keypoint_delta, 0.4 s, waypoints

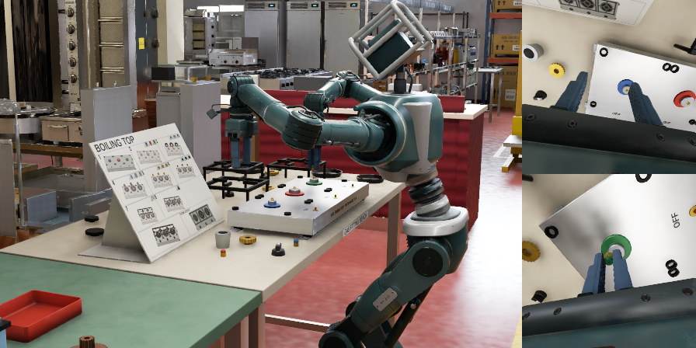R 175 427 2440, -1 100 1, 78 1 -63, 13. L -55 350 2067, 0 100 0, 40 0 92, 60. Base. Camera 1362, 0 18 98, 100 0 0

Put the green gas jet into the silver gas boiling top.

R500508485503501496498501504 L500500501 B500500500
